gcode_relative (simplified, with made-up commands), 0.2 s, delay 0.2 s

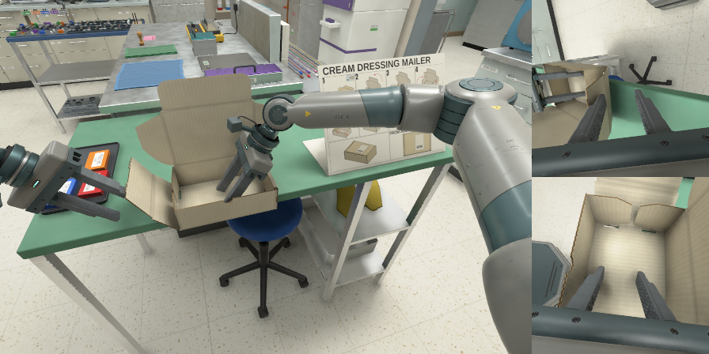R 615 -70 19, 3 56 -83, 100 -5 0, 59. L 593 149 78, 6 -63 -78, -7 77 -63, 53. Base. Camera 133 -25 488, 72 -24 -65, -31 -95 0

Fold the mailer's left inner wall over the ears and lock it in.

T2 G91 G1 X11.5 Y-22.7 Z10.1 A7.2 B0.2 C-2.7 S62.7
